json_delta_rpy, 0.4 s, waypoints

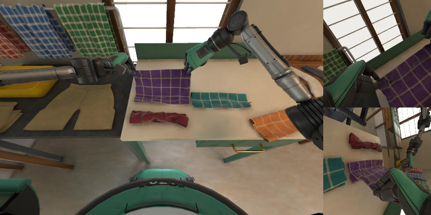R 559 -130 982, 48 12 -87, -49 86 -15, 0, tips 12 40 125, 17 52 126, 7 45 63, -10 43 56, -22 42 51. L 559 132 981, 38 -31 -87, -88 16 -45, 0, tips 15 -41 124, 16 -54 126, 6 -45 63, -10 -43 56, -22 -42 51. Base. Head 0 48. Camera 126 0 1296, 58 0 -82, 0 -100 0

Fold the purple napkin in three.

{"right": {"position": {"x": -4.2, "y": 0.7, "z": -7.2}, "rotation": {"roll": -0.8, "pitch": -0.7, "yaw": 0.5}, "thumb": {"thumb_x": 3.8, "thumb_y": 15.0, "thumb_z": -5.2}, "index": {"index_x": 1.9, "index_y": -14.0, "index_z": -5.4}, "middle": {"middle_x": 0.0, "middle_y": -0.2, "middle_z": 0.0}, "ring": {"ring_x": -0.1, "ring_y": -0.4, "ring_z": -0.1}, "little": {"little_x": 0.4, "little_y": -0.2, "little_z": 0.3}}, "left": {"position": {"x": -3.4, "y": 0.0, "z": -6.9}, "rotation": {"roll": -0.2, "pitch": -0.7, "yaw": 0.0}, "thumb": {"thumb_x": 1.5, "thumb_y": -11.7, "thumb_z": -4.3}, "index": {"index_x": 2.0, "index_y": 13.5, "index_z": -5.1}, "middle": {"middle_x": 0.0, "middle_y": 0.0, "middle_z": -0.1}, "ring": {"ring_x": -0.2, "ring_y": -0.3, "ring_z": -0.1}, "little": {"little_x": 0.6, "little_y": 0.5, "little_z": 0.5}}}
